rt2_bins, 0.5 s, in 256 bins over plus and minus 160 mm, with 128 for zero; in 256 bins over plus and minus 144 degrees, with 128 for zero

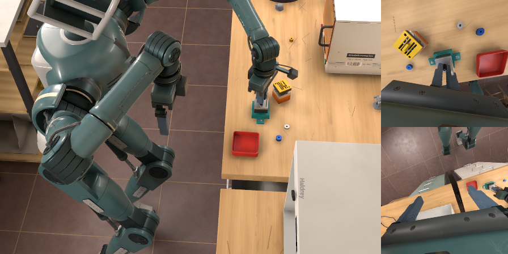R 320 -206 372, 0 0 -100, 0 100 0, 110. L 513 127 69, 0 0 -100, -32 -95 0, 10. Base. Camera 586 -1044 1448, -15 59 -79, 98 20 -4

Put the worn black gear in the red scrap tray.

0 128 128 128 128 128 128 0 128 124 181 128 128 129 255 128 128 128
